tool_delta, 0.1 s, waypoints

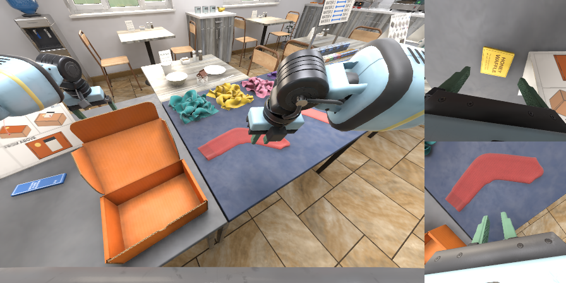R 141 307 285, -1 96 28, 100 0 3, 26. L -461 370 476, -8 98 18, -92 0 -40, 105. Base. Head 0 48. Camera 456, 0 74 67, 100 0 0

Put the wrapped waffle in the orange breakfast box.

R500500500500500500501 L500500499500500500500 B500500500 E501500
